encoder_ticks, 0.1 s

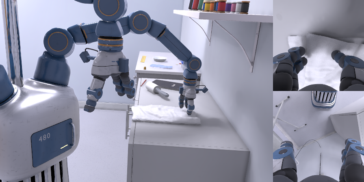R joints -16 32 1 93 -22 63 -61, 490 -80 1120, 0 0 -100, 0 100 0, 115, tips 0 -72 116, 15 70 117, -15 70 117. L joints 39 54 -11 62 -9 50 90, 437 589 887, -2 2 -100, 63 -77 -3, 58, tips 0 42 116, 15 -39 117, -15 -39 117. Torso joints 248. Camera 891 -590 1336, -51 81 -29, 84 55 5
1862,2417,2063,3101,1795,2767,1355,115,0,-72,116,15,70,117,-15,70,117,2497,2661,1923,2756,1944,2620,3068,58,0,42,116,15,-39,117,-15,-39,117,248

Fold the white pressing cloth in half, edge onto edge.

1862,2417,2062,3101,1795,2767,1355,115,0,-72,116,15,70,117,-15,70,117,2520,2687,1937,2696,1948,2648,3026,57,0,41,116,15,-39,117,-15,-39,117,248
